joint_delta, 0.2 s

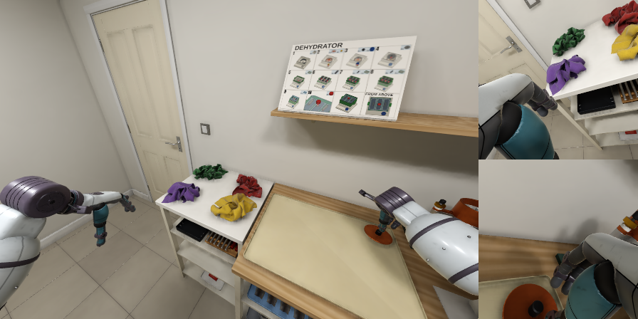R joints 54 49 -44 87 18 -87 78, 777 -500 85, 7 -10 -99, 57 -81 12, 34, tips 21 31 153, 34 85 154, 9 86 154. L joints -9 46 43 131 53 -91 15, 418 551 211, 0 0 -100, -98 -18 0, 119, tips 21 14 152, 30 -130 154, 6 -130 154. Torso joints 555. Base. Camera 134 22 684, 86 22 -47, 25 -97 0

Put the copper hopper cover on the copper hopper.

R491482495475482521509501t500500500i500500500m500500500 L500500501500501500500500 B500500500
